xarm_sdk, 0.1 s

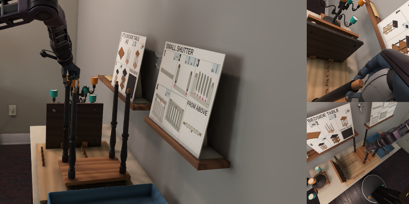R 448 -7 415, 0 0 -100, 58 82 0, 8, tips 13 26 104, 12 56 105, 6 37 62, -8 34 55, -18 33 50. Base. Camera 271 -1474 707, 36 91 -23, 93 -35 9
arm.set_servo_cartesian([447.5, -7.4, 414.9, 180.0, -0.4, 144.8])
arm.set_gripper_position(86)
arm.move_thumb(12.5, 25.6, 104.2)
arm.move_index(12.4, 56.0, 104.8)
arm.move_middle(5.6, 36.8, 61.9)
arm.move_ring(-8.1, 33.8, 55.2)
arm.move_little(-17.9, 33.0, 49.9)
base.move(0.0, 0.0, 0.0)

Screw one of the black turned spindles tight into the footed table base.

arm.set_servo_cartesian([447.6, -8.2, 414.6, 180.0, -0.4, 142.2])
arm.set_gripper_position(58)
arm.move_thumb(12.5, 28.7, 103.7)
arm.move_index(12.9, 52.5, 104.4)
arm.move_middle(5.6, 36.6, 61.3)
arm.move_little(-17.7, 33.0, 50.0)
